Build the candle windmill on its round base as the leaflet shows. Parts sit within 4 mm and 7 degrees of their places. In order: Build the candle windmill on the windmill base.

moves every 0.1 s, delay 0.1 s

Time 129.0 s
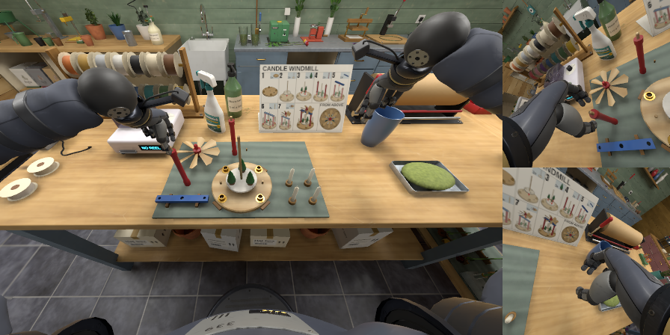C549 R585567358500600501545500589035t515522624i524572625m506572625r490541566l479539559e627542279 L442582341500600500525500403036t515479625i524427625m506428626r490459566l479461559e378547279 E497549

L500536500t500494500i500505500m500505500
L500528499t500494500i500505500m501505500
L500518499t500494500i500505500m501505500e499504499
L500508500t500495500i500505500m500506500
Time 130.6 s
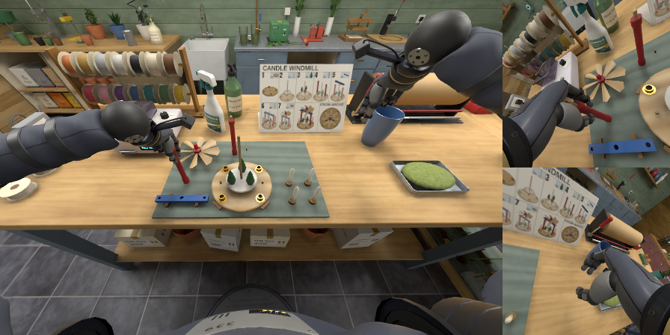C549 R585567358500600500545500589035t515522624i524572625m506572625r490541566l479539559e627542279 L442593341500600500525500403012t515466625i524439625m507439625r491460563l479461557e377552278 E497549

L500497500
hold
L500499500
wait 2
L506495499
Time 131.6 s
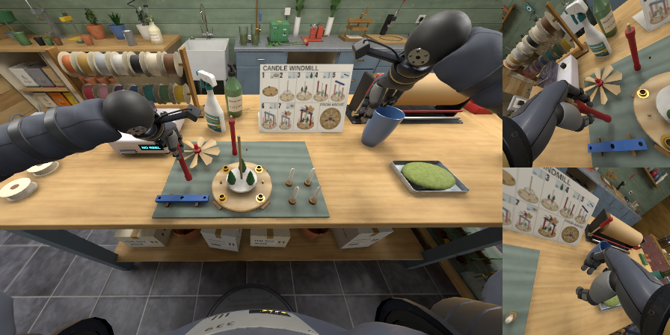C549 R585567358500600501545500589035t515522624i524572625m506572625r490541566l479539559e628542279 L448588340500600500525500403012t515466625i524439625m507439625r491460563l479461557e381550283 E497549

L546492496
L543496496500499499500
L537499496
L523504497
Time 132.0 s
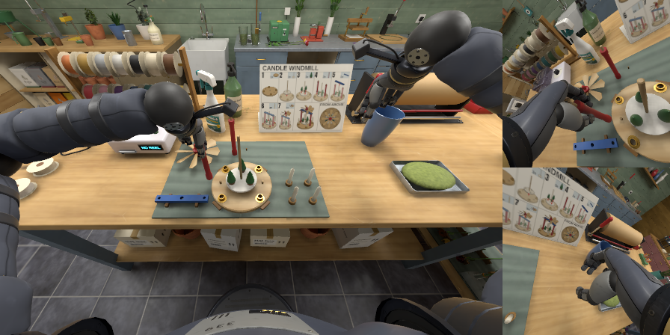C549 R585567358500600500545500589035t515522624i524572625m506572625r490541566l479539559e627542279 L467585339501600500526500403012t515466625i524439625m507439625r491460563l479461557e395546297 E497549

L510507498
L502508499
L499506500
L499504500
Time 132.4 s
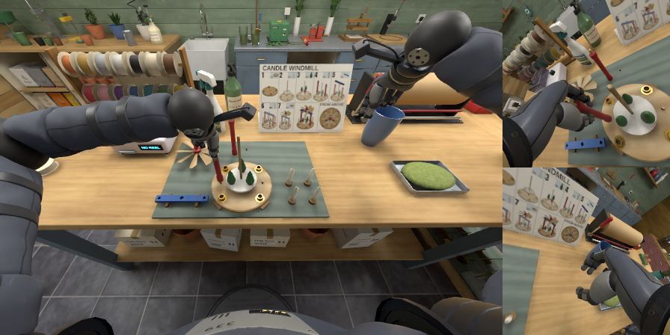C549 R585567358500600500545500589035t515522624i524572625m506572625r490541566l479539559e627542279 L474587338501600500526500403012t515466625i524439625m507439625r491460563l479461557e400548300 E497549

hold
hold
hold
hold
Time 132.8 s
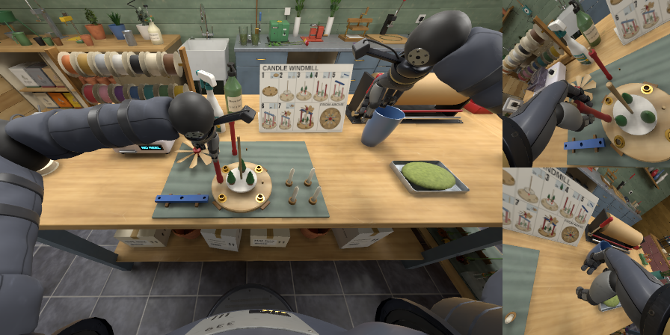C549 R585567358500600500545500589035t515522624i524572625m506572625r490541566l479539559e627542279 L474588338501600500526500403012t515466625i524439625m507439625r491460563l479461557e400548300 E497549

L499500500
L499501500
L500503500
L500504500
L500504500
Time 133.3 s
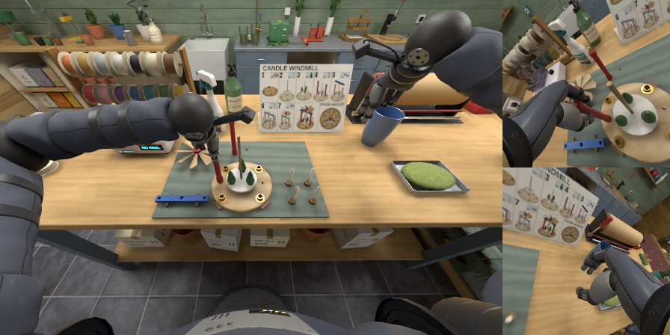C549 R585567358500600500545500589035t515522624i524572625m506572625r490541566l479539559e627542279 L474589338501600500526500403012t515466625i524439625m507439625r491460563l479461557e400549300 E497549

L500504499
hold
Lt501495499r499500499l500499499
hold
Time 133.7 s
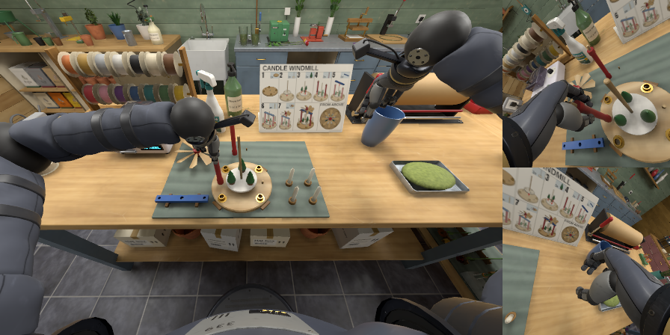C549 R585567358500600500545500589035t515522624i524572625m506572625r490541566l479539559e627542279 L474591338501600500526500403012t515466625i524439625m507439625r491460563l479461557e400549300 E497549

hold
L500503500
L500506501
L500505500
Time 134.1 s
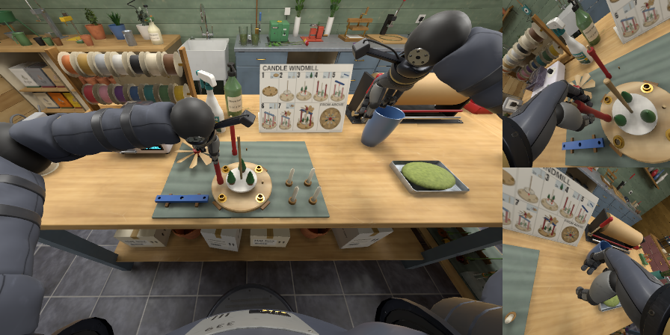C549 R585567358500600500545500589035t515522624i524572625m506572625r490541566l479539559e627542279 L474591338501600500526500403012t516466625i524439625m507439625r490460562l478460556e400550300 E497549

hold
hold
L499500500
hold
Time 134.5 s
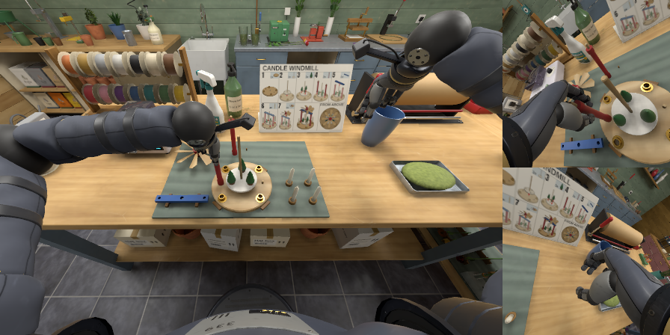C549 R585567358500600500545500589035t515522624i524572625m506572625r490541566l479539559e627542279 L474592338501600500526500403012t516466625i524439625m507439625r490460562l478460556e400551300 E497549

L500500500
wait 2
Lt500498500m500501500
Lt500499500i500501500m500501500
L499500500t500501500i500498500m500498500
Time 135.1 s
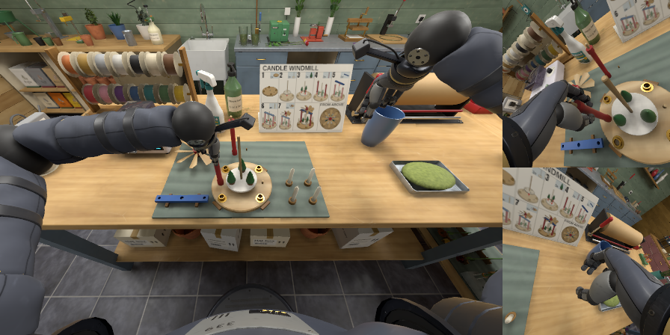C549 R585567358500600500545500589035t515522624i524572625m506572625r490541566l479539559e627542279 L474592338501600500526500403012t516466625i524439625m507439626r490460562l478460556e400551300 E497549

Lt500503500i500497500m500497500
Lt500504500i500495500m500496500
Lt500509500i500492500m500493500r500500501l500500501
Lt500513499i500488500m500489499r500500502l500500502
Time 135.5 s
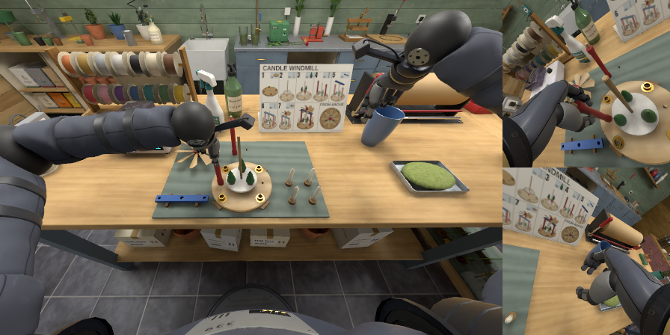C549 R585567358500600500545500589035t515522624i524572625m506572625r490541566l479539559e627542279 L474592338501600500526500403018t515469625i524436625m507436626r490460562l478460556e400551300 E497549

Li500492500
Lr500500502
Lt500502500r500500502l501500501
hold
